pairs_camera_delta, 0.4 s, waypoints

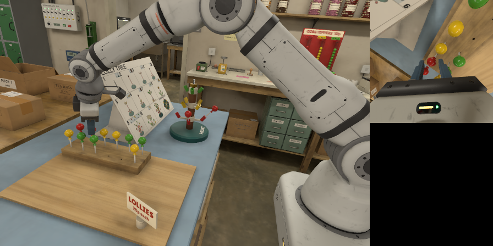R -308 11 691, -25 71 66, 28 70 -66, 37. Base. Camera 421, 8 -90 -42

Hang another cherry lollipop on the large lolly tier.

position x=-4 y=+10 z=+9 rotation rx=+0.0 ry=-0.3 rz=-0.1 | base forward=+0 left=+0 turn_left=+0.0
